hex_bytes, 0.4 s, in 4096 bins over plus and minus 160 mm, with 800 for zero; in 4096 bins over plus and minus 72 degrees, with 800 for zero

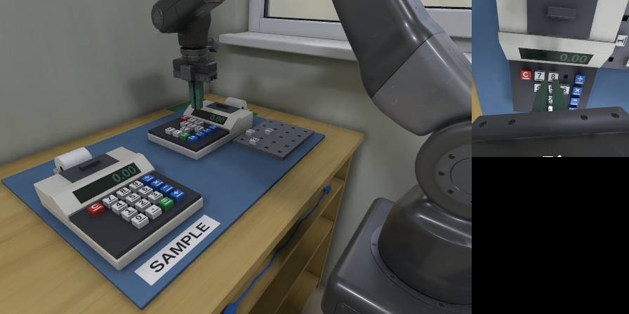R -107 270 761, 0 100 0, 90 0 -44, 6. Base. Camera 377, 1 50 86, 100 -1 0

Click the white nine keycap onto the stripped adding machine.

7FEB8D8197FF804471BB2800800800
